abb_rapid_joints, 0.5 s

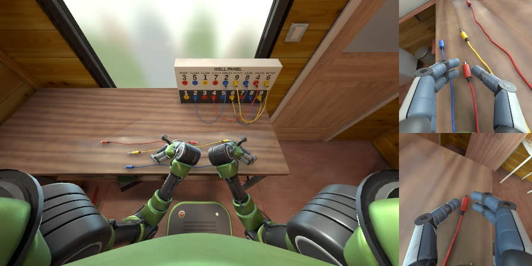R joints -31 -10 136 -47 -101 147, 374 -250 29, 0 -84 -55, -90 -24 38, 21, tips 0 -19 144, 12 19 146, -12 20 146. L joints -37 -7 132 -49 -103 149, 383 212 29, 2 84 -54, 89 -27 -38, 22, tips 0 20 144, 12 -19 146, -12 -20 146. Torso joints 445. Base. Head 0 56. Camera 102 0 639, 56 0 -83, 0 -100 0
T_ROB_R: MoveAbsJ [-31.4,-10.4,135.7,-46.6,-101.0,147.1], vmax, fine, tool0;
T_ROB_R: g_MoveTo 21.4;
T_ROB_R: Set_thumb [0.0,-19.3,144.2];
T_ROB_R: Set_index [11.5,18.7,146.0];
T_ROB_R: Set_middle [-11.5,19.8,145.6];
T_ROB_L: MoveAbsJ [-37.2,-7.0,132.2,-48.7,-103.2,148.8], vmax, fine, tool0;
T_ROB_L: g_MoveTo 21.9;
T_ROB_L: Set_thumb [0.0,19.7,144.5];
T_ROB_L: Set_index [11.5,-18.8,146.0];
T_ROB_L: Set_middle [-11.5,-19.8,146.0];
Set_torso [444.9];
Set_base [0.0,0.0,0.0];
Set_head [0.1,56.2];

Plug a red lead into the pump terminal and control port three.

T_ROB_R: MoveAbsJ [-31.4,-11.3,133.8,-46.3,-99.2,149.3], vmax, fine, tool0;
T_ROB_R: g_MoveTo 8.6;
T_ROB_R: Set_thumb [0.0,-14.7,143.9];
T_ROB_R: Set_index [11.5,13.3,144.7];
T_ROB_R: Set_middle [-11.5,14.7,144.9];
T_ROB_L: MoveAbsJ [-37.0,-7.8,130.5,-48.0,-101.6,151.0], vmax, fine, tool0;
T_ROB_L: g_MoveTo 20.7;
T_ROB_L: Set_thumb [0.0,20.1,145.8];
T_ROB_L: Set_index [11.5,-18.6,147.1];
T_ROB_L: Set_middle [-11.5,-18.5,146.8];
Set_base [-0.1,0.0,0.0];
